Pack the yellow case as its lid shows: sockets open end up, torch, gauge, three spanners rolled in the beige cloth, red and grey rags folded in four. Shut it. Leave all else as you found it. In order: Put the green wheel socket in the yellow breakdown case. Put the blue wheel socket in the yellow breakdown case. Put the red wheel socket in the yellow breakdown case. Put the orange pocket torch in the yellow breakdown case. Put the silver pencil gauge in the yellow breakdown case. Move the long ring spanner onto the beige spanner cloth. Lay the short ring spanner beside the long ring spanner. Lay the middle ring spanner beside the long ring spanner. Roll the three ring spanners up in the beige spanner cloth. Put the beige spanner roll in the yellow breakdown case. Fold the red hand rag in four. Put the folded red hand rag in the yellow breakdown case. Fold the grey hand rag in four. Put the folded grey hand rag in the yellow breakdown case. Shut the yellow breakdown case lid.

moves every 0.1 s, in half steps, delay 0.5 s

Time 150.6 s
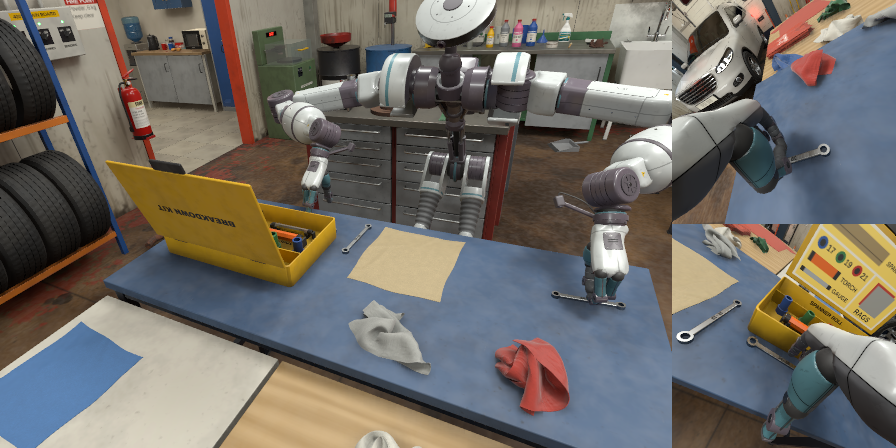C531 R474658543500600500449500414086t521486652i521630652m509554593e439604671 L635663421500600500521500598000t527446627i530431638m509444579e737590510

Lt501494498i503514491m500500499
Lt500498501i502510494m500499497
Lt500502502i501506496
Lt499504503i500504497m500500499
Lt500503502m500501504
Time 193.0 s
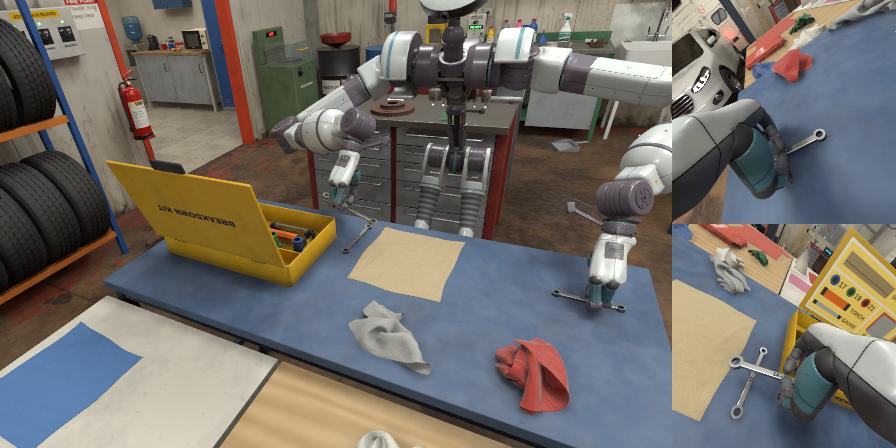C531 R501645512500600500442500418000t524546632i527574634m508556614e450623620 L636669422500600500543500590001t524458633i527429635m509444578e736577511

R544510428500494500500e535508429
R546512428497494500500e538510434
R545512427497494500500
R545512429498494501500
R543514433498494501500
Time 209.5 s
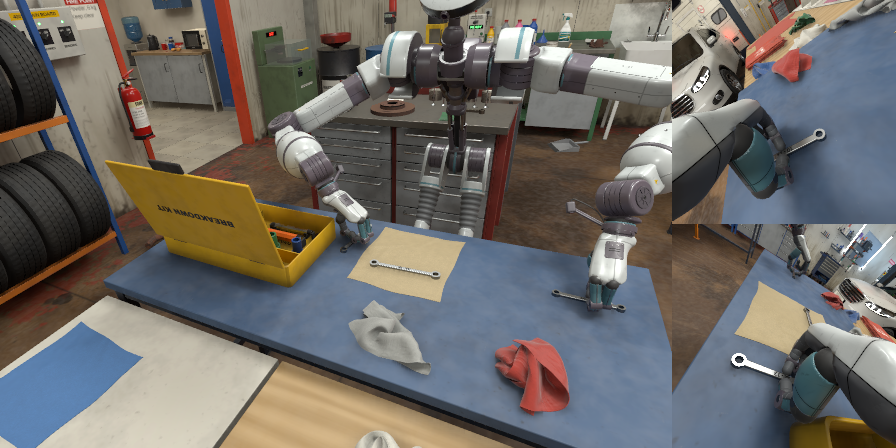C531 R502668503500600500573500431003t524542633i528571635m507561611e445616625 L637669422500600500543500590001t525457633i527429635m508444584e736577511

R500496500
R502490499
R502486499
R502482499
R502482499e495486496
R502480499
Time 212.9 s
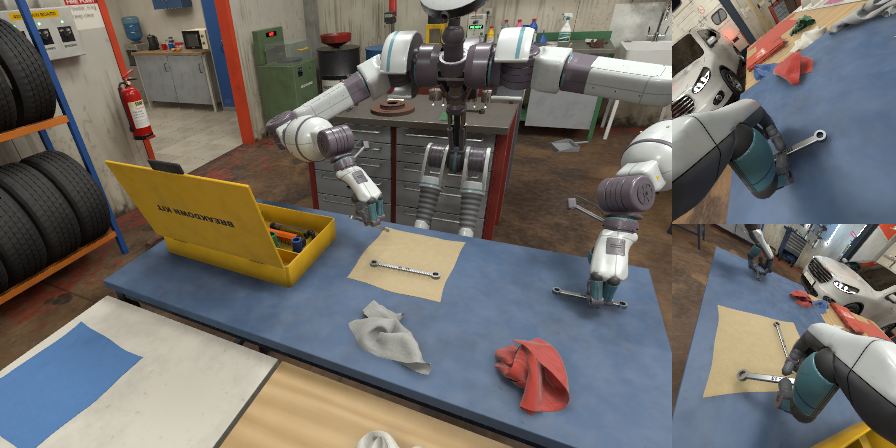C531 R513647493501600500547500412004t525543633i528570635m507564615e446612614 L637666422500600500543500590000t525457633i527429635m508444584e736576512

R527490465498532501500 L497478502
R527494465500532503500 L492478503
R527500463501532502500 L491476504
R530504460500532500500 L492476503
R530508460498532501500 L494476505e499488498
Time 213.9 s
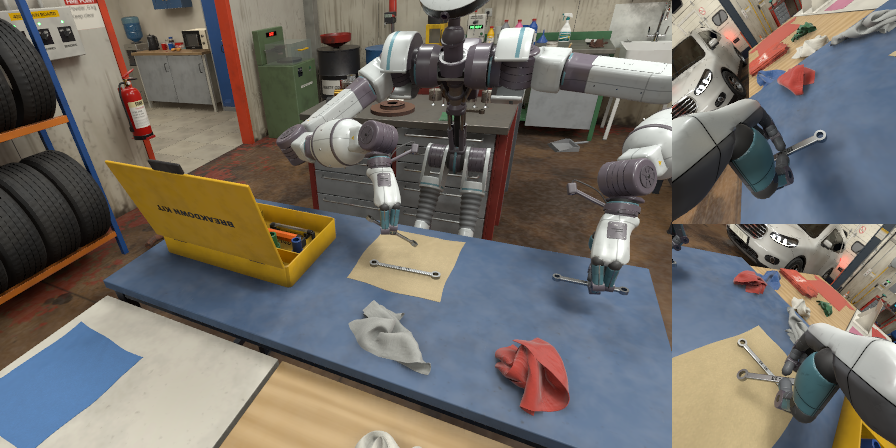C531 R527644474501600500487500401004t525543633i528570635m507564615e461620586 L635656422500600500543500590000t525457633i527429635m508444584e737574513

R520508473500522503500 L495484504
R512504483500514503500 L497488502
R504500492
R502500499
hold
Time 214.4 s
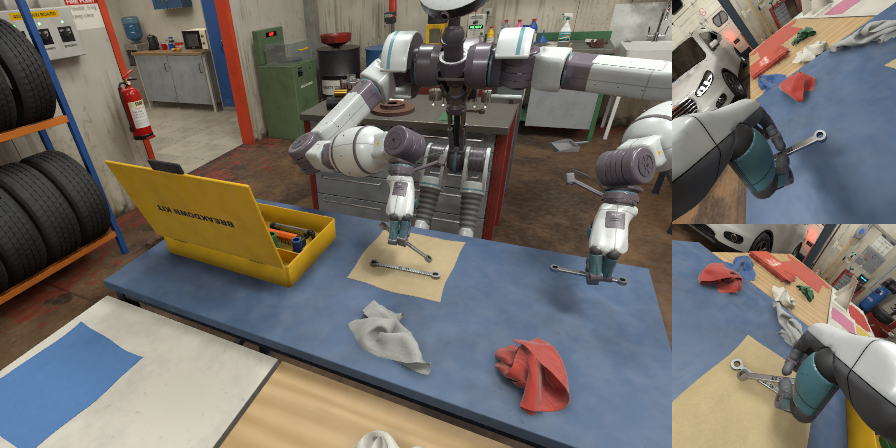C531 R535646464501600500460501408004t525543633i528570635m507564615e472623572 L633650423500600500543500590000t525457633i527429635m508444584e737572512

hold
R497504500
R496508501
R494514502
R492516503
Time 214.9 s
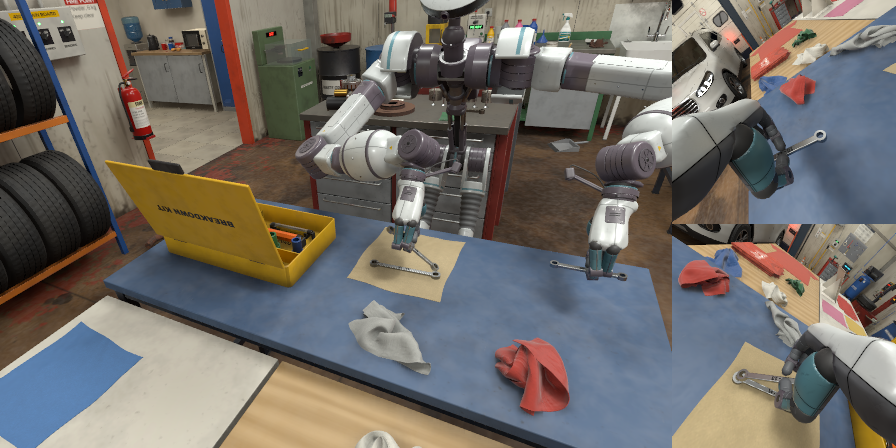C531 R537647461500600500452500412004t525543633i528570635m507564615e476623568 L632648424500600500543500590000t525457633i527429635m508444584e737572513

R488518504
R486516505
R489516506
R492516506
R492518506
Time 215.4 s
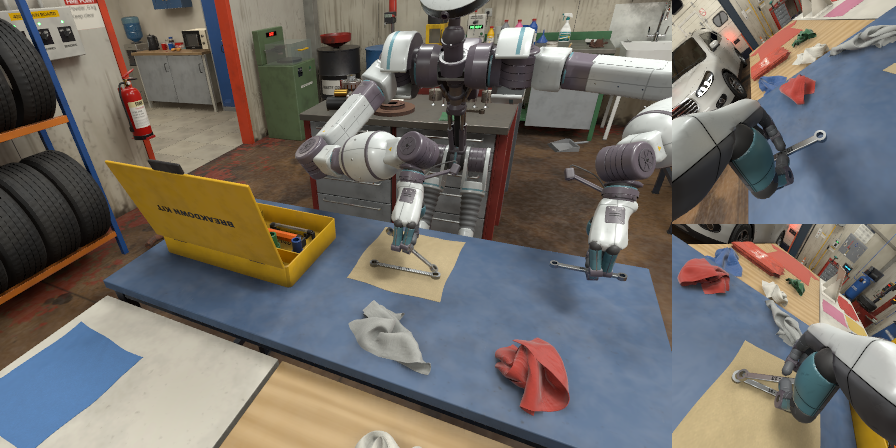C531 R536649461500600500453500412004t525543633i528570635m507564615e475625570 L632648424500600500543500590000t525457633i527429635m508444584e737572513

R491518504
R491520504
R492520503e493502510
R494520505
R494518502
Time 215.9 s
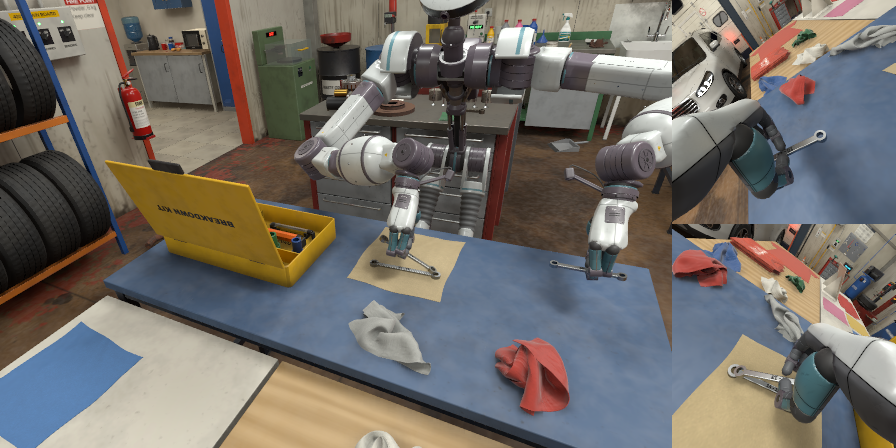C531 R533653462500600500453500412004t525543633i528570635m507564615e474627573 L632648424500600500543500590000t525457633i527429635m508444584e737572513

R497520502
R497520502
R497520502
R498520501
R500516500
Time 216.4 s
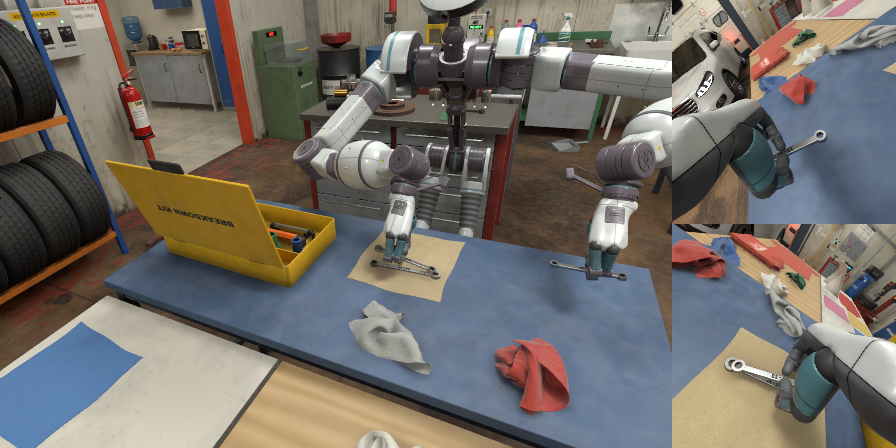C531 R531659463500600500453500412004t525543633i528570635m507564615e473628576 L632648424500600500543500590000t525457633i527429635m508444584e737572512

R500512500
R498506501
hold
hold
R500504500t500503499i500497499m500502502
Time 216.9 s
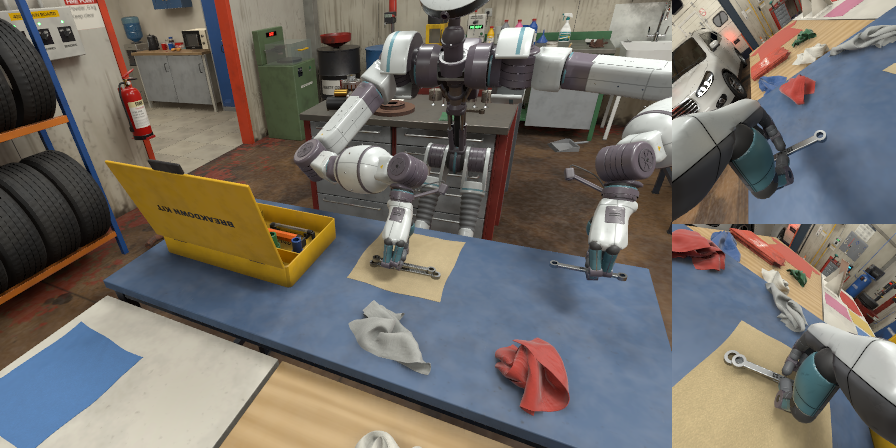C531 R531663464500600500453500412004t525543633i528570635m507564615e473630577 L632648424500600500543500590000t525457633i527429635m508444584e737572513

R500502500t500501500i500499500m500501501
Rt500499500i500501500m500500499
Rm500499499
Rt500498500i500501500
Rt500498500i500502500
Rt500496500i499505500m500499499
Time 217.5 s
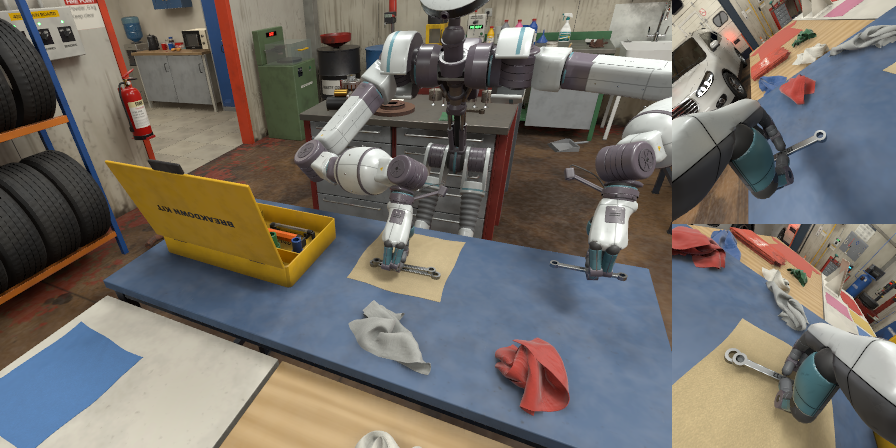C531 R531664464500600500453499412004t524543633i528570635m507564616e473630578 L632648424500600500543500590000t525457633i527429635m508444584e737572512

R500498500t500493500i499509500m500496494
Rt500492500i498510500m501493487
Rt500495500
Rt500499500m501495487
R500498500 L492498503
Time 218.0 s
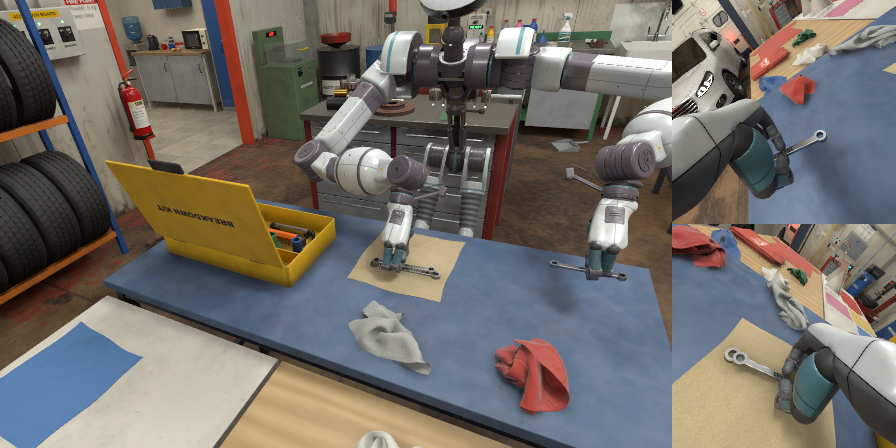C531 R530665464500600500453500412007t524541633i528572635m507564615e473631578 L632648424500600500543500590000t525457633i527429635m508444584e737572512

R500494500m500498494 L485498506
R500486500m500499497 L470498513
R500478500m500499497 L458496517500498500500
R497474500502498499500 L448496521
R494472502502496499500e487482500 L444494522
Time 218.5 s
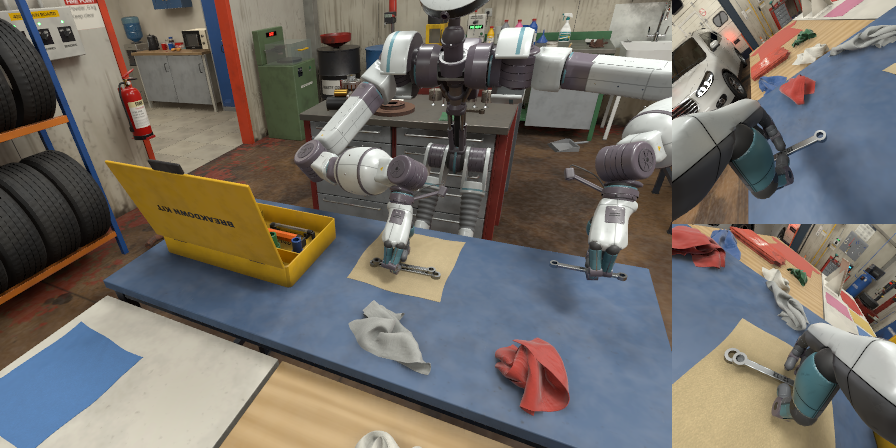C531 R530664464500600500453500412015t524534633i526582635m508556599e473630578 L632648424500600500543500590000t525457633i527429635m508444584e737572512

R485474504500488500500e476478508 L444496522
R478474504500480500500e469476518 L441494521
R469476505500474500500e463476527 L442496523500498500500
R466474505499468498500 L442492523
R462478506499466498500 L445496523e467502472
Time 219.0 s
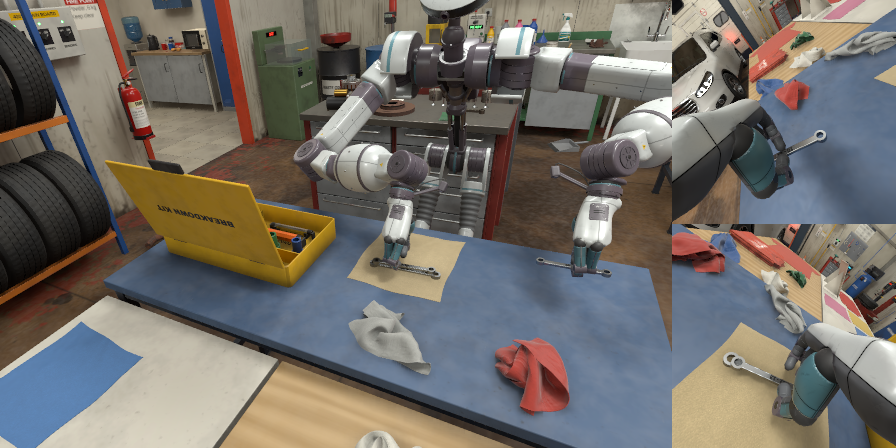C531 R530660464500600500453500412014t524534633i526582635m508555594e473629577 L624647427500600500542500591000t525457633i527429635m508444584e734573509

R461478504499466498500 L444496522e466496471
R461478504499466498500 L442496523500498500500
R462480506500466497500 L442498523
R462478506500466497500 L438498524
R462478506502464499500 L435502526
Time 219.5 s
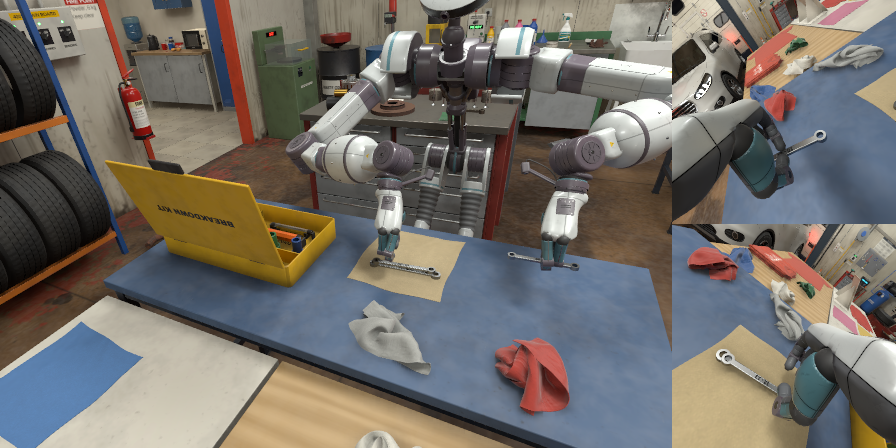C531 R524653465499600500473500404014t524534633i526582635m508554593e463622583 L608646433500600499541500591000t525457633i527429635m508444584e725575501

R464482505500464500500 L427506529
R464484502499466498500 L423510530500498500500e437508462
R470490500499466498500 L421510531
R470492497499466498500 L421510531500498500500
R473496497500466500500e491482502 L422512533
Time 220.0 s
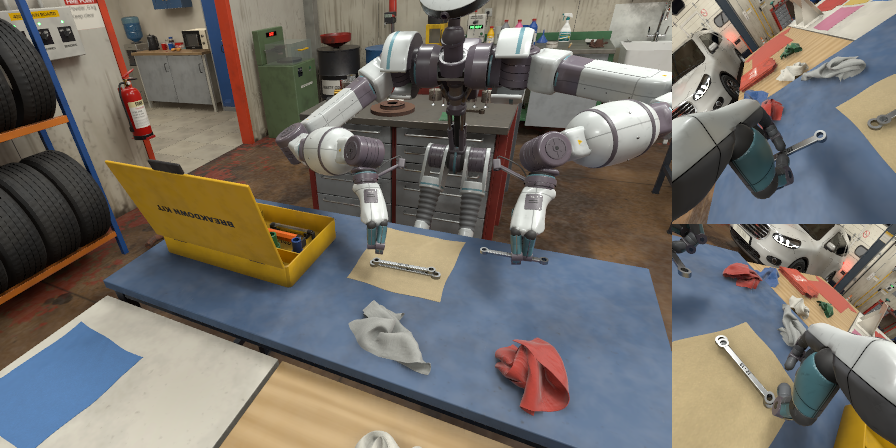C531 R514648466500600500503500400014t524534633i526582635m508554593e455615590 L593645439500600499540500592000t525457633i527429635m508444584e714576493

R475496496502466499500e493482498 L421512531501498502500
R476496495502466499500 L421510531
R475498496500466500500 L421510531500498500500e423512473
R475496496500466500500 L421510531e419510475
R475496496499466498500 L421510531500498500500e417512479
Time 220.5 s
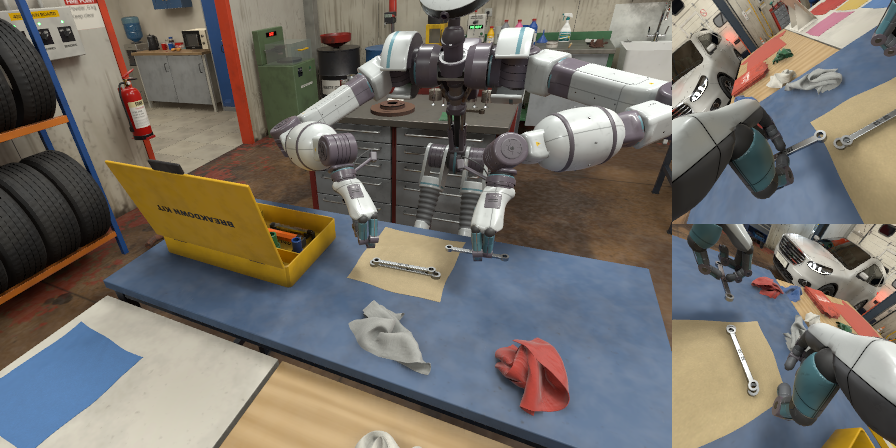C531 R506645466500600499534499406014t524534633i526582635m508554593e452610593 L573648447500600500539500592000t525457633i527429635m508444584e697580484

R475496496499466498500 L425512530e422514483
R473498497500466500500 L431514528e426518488
R475498496503464500500 L444518522498498501500e441516491
R476496495500466500500 L458520514
R478498497500468500500 L473526510500500500500
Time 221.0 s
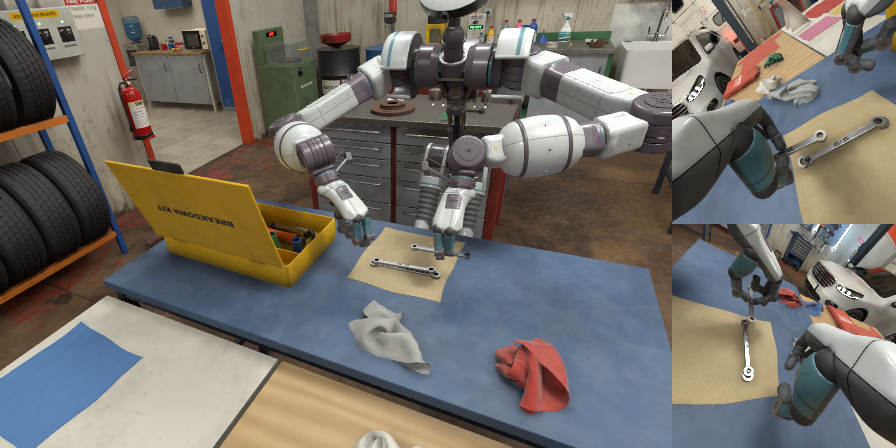C531 R500644466500600500561500421014t524534633i526582635m508554593e452608591 L553651455500600500538500593000t525457633i527429635m508444584e677583477

R478498497501472502500 L479526506
R485496496501478502500 L484520505
R490500497501484502500 L490514503
R493500500 L497508502
hold
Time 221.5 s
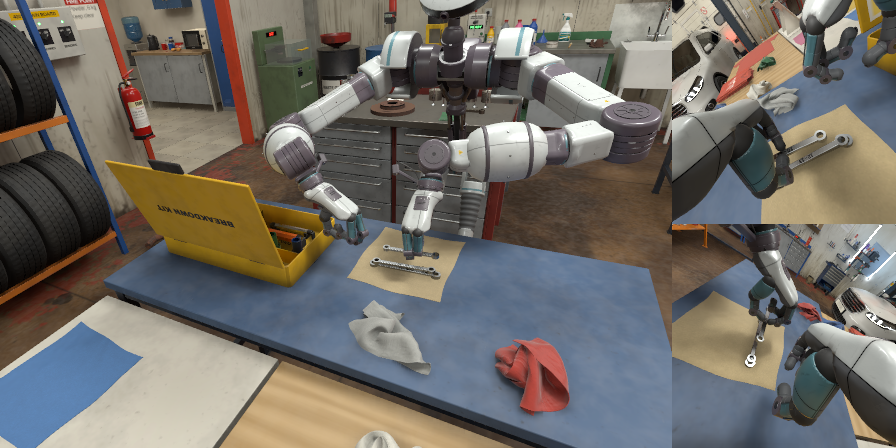C531 R493643465501600499582499443014t524534633i526582635m508554593e454607585 L538655461500600500536500593000t525457633i527429635m508444584e663587475

hold
L500498500
hold
L500500500
L501504502500498500500
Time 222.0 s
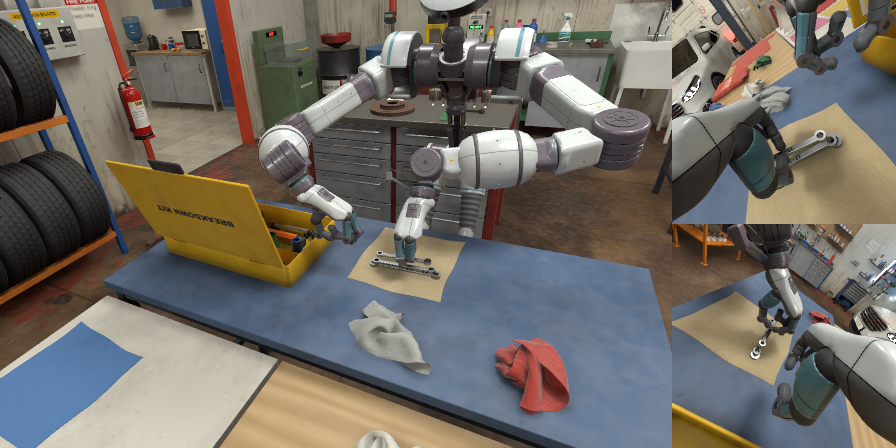C531 R490643464500600500590500456014t524534633i526582635m508554593e456605581 L535659462500600500536500593000t525457633i527429635m508444584e661590475

L502508503500496500500
L501510504500494500500
L501512504500494500500
L500512503500496500500
L500512503500496500500
L501510502
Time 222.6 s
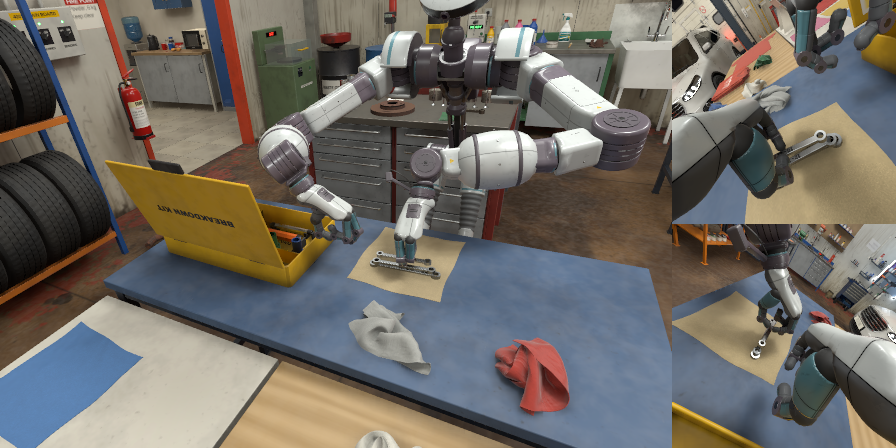C531 R490643464500600500589500455014t524534633i526582635m508554593e456605582 L536660462500600500536500593000t525457633i527429635m508444584e661590475

L501508502
L500506500
hold
hold
hold
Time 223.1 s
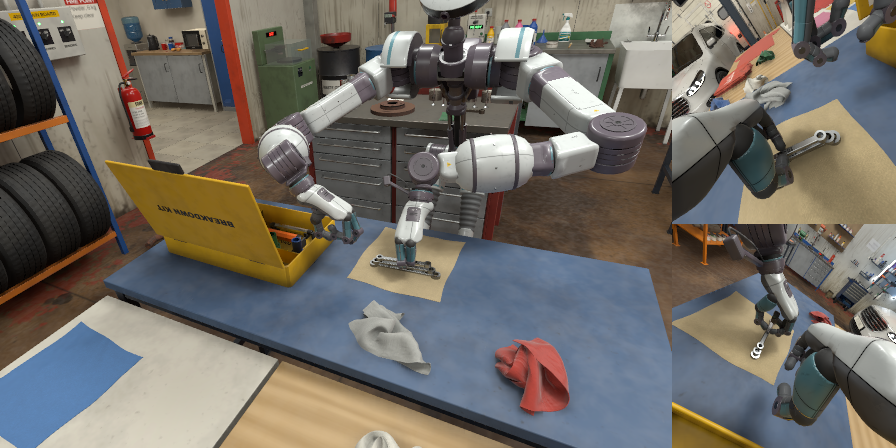C531 R490643464500600500589500455014t524534633i526582635m508554593e456605582 L536663463500600500531500595000t525457633i527429635m508444584e660592476

L501500502e499492498
L501502502
hold
hold
hold
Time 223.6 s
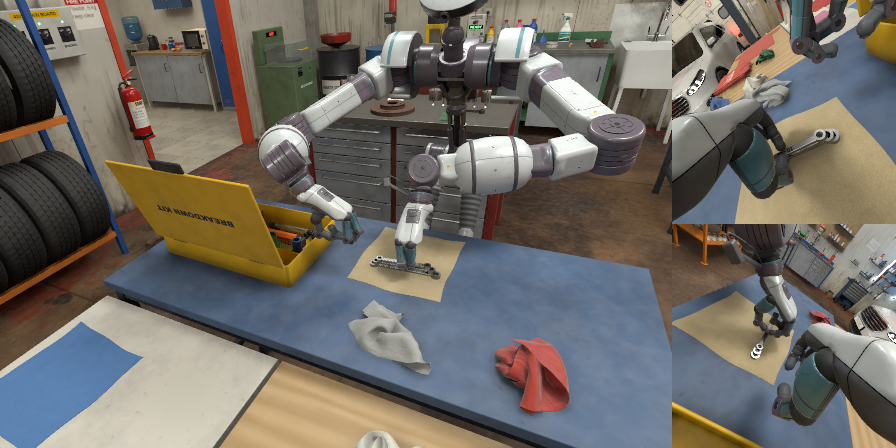C531 R490643464500600500589500455014t524534633i526582635m508554593e456605582 L536664463500600500531500595000t525457633i527429635m508444584e659593476

hold
L500502500t500497499i500503499m500500502
Lt500499500i500501500m500500501
Lt500501500i500499500m500500499
Lm500500499
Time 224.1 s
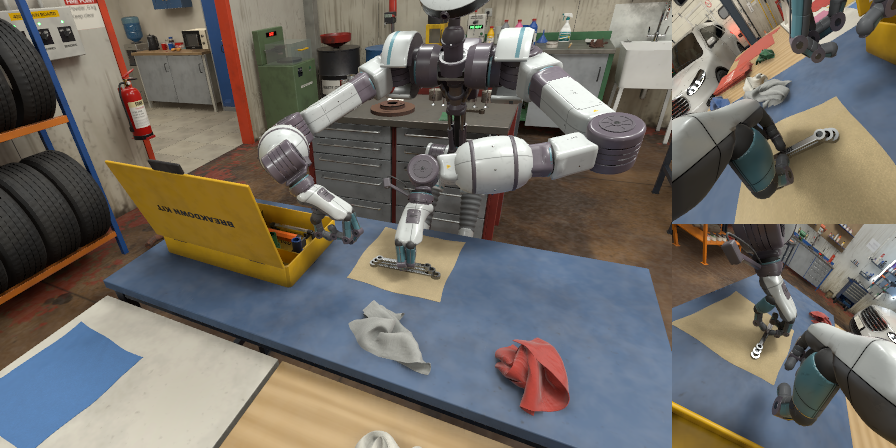C531 R490643464500600500589500455014t524534633i526582635m508554593e456605582 L536664463500600500531500595000t525457633i527429635m508444584e659592476

Lt500501500
Lt500501500i500499500
Lt500504500i499497500
Lt500508501i499491499m500500502
Lt500509500i499490500m500500503
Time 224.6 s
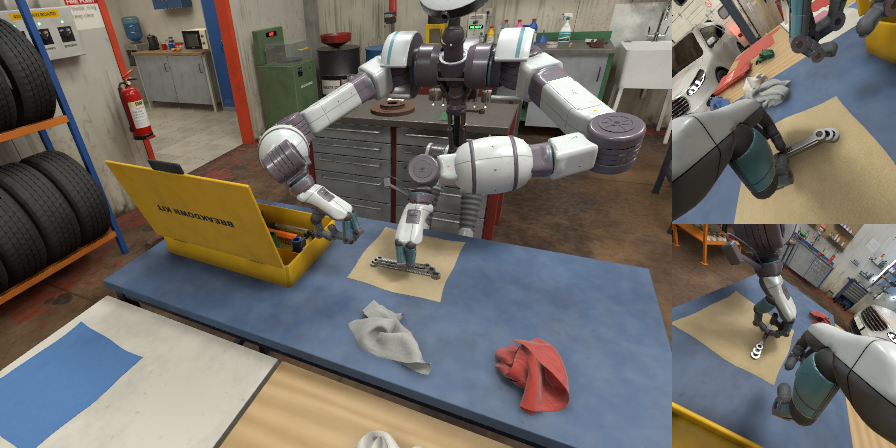C531 R490643464500600500589500455014t524534633i526582635m508554593e456605582 L536664463500600500531500595002t524458633i527428636m508444584e659592476

Lt500505500i499493500
Lm500501506
Lt500499500m500501506
hold
hold
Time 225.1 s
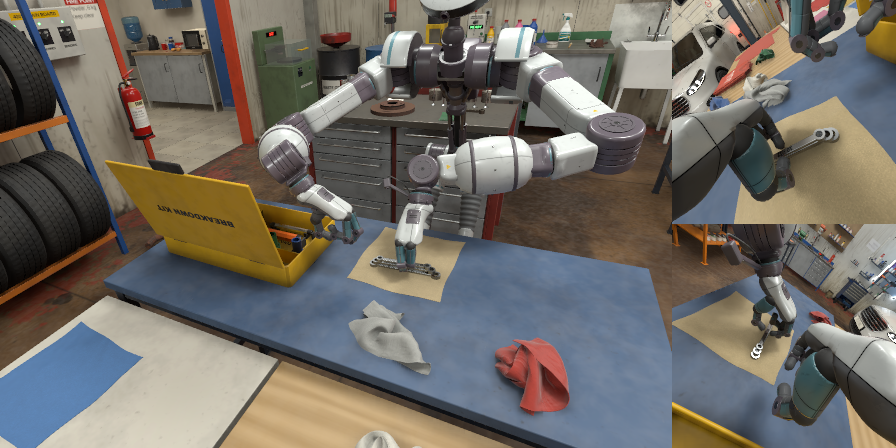C531 R490643464500600500589500455014t524534633i526582635m508554593e456605582 L536664463500600500531500595010t524464634i526422635m508444585e659592476

L500494500m500500501
L500488500
L502476499
L502470499500502500500
L502464496500504500500
